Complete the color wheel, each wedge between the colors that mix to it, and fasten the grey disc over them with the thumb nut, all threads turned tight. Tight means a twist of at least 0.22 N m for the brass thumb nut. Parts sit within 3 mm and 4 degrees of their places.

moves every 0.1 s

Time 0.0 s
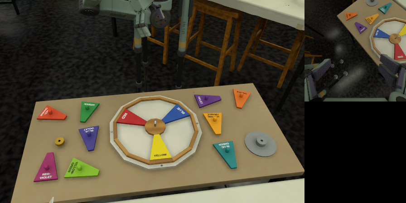C546 R503640490542590487450511414120e426642546

R500500500500500500460
R504503497499501499460
R511508492498503499460
R520514486497505498460
R527519482496507496460
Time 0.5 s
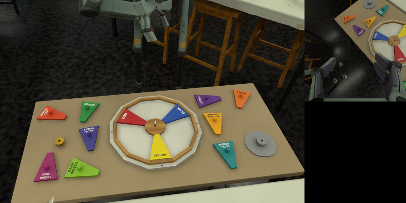C546 R509644485544588482446510416096e427643545

R532523479494509495460
R536526477494510495460
R540527477493510494460
R541528478493510494463
R541529480492511494500
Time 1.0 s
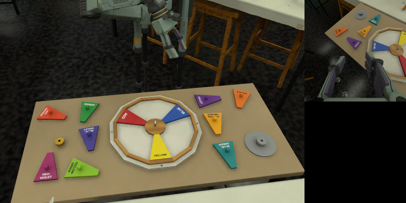C546 R529658473546581465433506426051e429644539

R540530482492511495500
R538531484493511495500
R535532485493510496500
R529530488493508497500
R523528491494507497500e512498481
